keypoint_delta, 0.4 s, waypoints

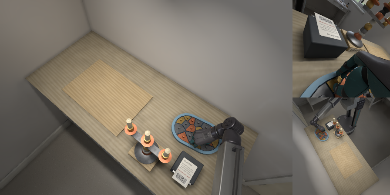R 283 929 231, 0 100 0, -99 0 -13, 20, tips 15 30 122, 24 65 123, 7 66 123, -8 32 78, -18 32 70. Base. Camera 971, 1 87 49, 100 -1 0

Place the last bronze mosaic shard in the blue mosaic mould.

R499456513507500494494500507t500495500i500505500m500504500r500499499l500500501 B500500500
